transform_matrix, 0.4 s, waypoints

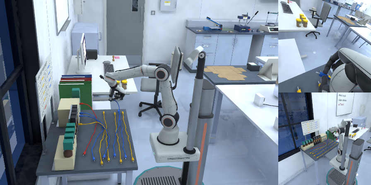R 456 -355 118, 22 -12 -97, -76 -65 -10, 0, tips 25 53 154, 28 79 156, 9 64 89, -14 61 79, -31 59 72. Base. Camera 560 1735 1109, -14 -91 -40, -99 13 4
matrix: 0.612 -0.758 0.225 0.456 -0.755 -0.645 -0.121 -0.355 0.236 -0.096 -0.967 0.118; gripper: 0.000; thumb: 0.025 0.053 0.154; index: 0.028 0.079 0.156; middle: 0.009 0.064 0.089; ring: -0.014 0.061 0.079; little: -0.031 0.059 0.072
base: 0.000 0.000 0.000

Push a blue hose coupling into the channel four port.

matrix: 0.867 -0.413 0.277 0.525 -0.441 -0.897 0.043 -0.342 0.231 -0.159 -0.960 0.098; thumb: 0.028 0.075 0.142; index: 0.030 0.059 0.144; little: -0.030 0.059 0.072
